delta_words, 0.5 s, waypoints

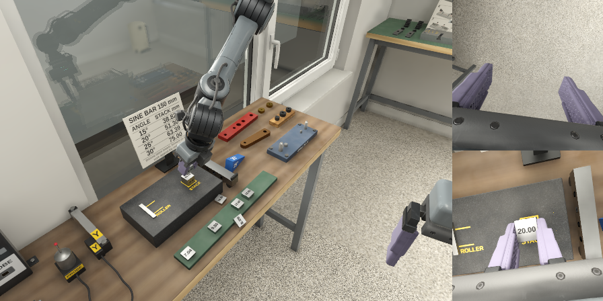R -112 554 612, -31 91 27, 66 0 75, 27. L 267 350 191, 0 100 0, 89 0 -47, 94. Base. Camera 667, 0 63 78, 100 1 0

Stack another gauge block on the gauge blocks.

R down 12 close 27 L right 0 B500500500
